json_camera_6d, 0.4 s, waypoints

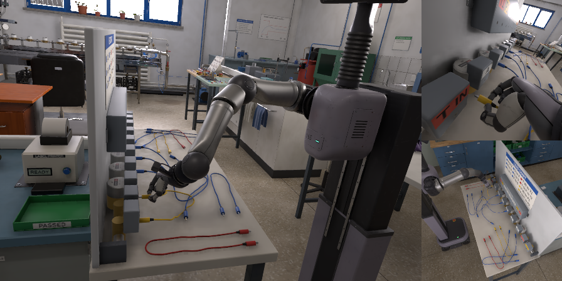R -177 164 838, -59 80 12, -27 -34 90, 3, tips 14 26 91, 16 45 92, 6 38 53, -8 35 47. Base. Camera 1352, 10 -94 -32
{"arm": {"position": [-0.177, 0.164, 0.838], "rotation": [-0.760, -0.500, -0.415, -0.268, -0.340, 0.901], "gripper": 0.003, "thumb": [0.014, 0.026, 0.091], "index": [0.016, 0.045, 0.092], "middle": [0.006, 0.038, 0.053], "ring": [-0.008, 0.035, 0.047]}, "base": [0.000, 0.000, 0.000]}

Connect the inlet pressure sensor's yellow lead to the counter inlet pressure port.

{"arm": {"position": [-0.170, 0.092, 0.873], "rotation": [-0.800, -0.506, -0.322, -0.162, -0.336, 0.928], "gripper": 0.000, "thumb": [0.017, 0.043, 0.081], "index": [0.020, 0.028, 0.079], "middle": [0.006, 0.038, 0.053], "ring": [-0.008, 0.036, 0.046]}, "base": [0.000, 0.000, 0.000]}
